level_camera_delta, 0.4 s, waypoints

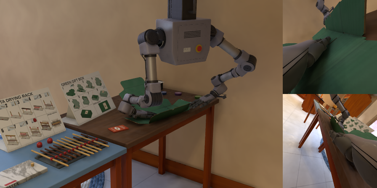R 435 911 2637, -26 96 -9, -88 -28 -39, 28, tips 56 104 74, 30 144 97, 5 150 106, -20 144 97, -44 122 86. L 27 952 2492, 26 94 21, -76 33 -56, 30, tips 56 -104 75, 30 -144 97, 5 -154 101, -20 -144 98, -45 -123 84. Base. Camera 1707, 0 28 96, 100 0 0

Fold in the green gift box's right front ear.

R436511541506488505501t500500500i500500500m500504496r500500500l500500500 L497514491492500508485t500500500i498513512m500523519r501508509l500499499 B500500500
